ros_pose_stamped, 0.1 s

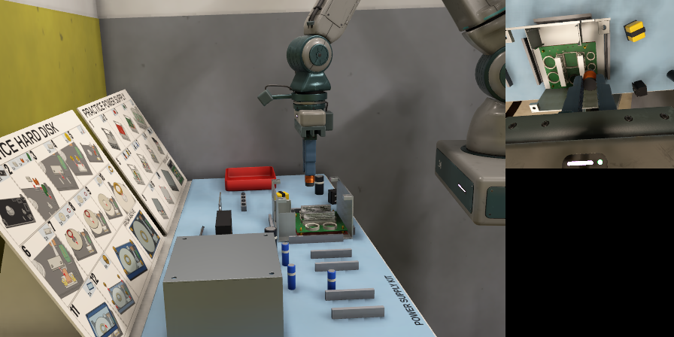R 460 100 124, 1 0 -100, 18 -98 0, 17. Base. Camera 422 1097 369, 15 -96 -24, -99 -14 -3
pose: {position: {x: 0.4597, y: 0.0998, z: 0.1240}, orientation: {x: 0.996, y: 0.089, z: 0.004, w: 0.001}}
gripper: {position: 0.0173}
base: {forward: 0.0000, left: 0.0000, turn_left: 0.000}

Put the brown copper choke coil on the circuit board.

pose: {position: {x: 0.4213, y: 0.1263, z: 0.1119}, orientation: {x: 0.996, y: 0.089, z: 0.001, w: 0.000}}
gripper: {position: 0.0000}
base: {forward: 0.0000, left: 0.0000, turn_left: -0.001}
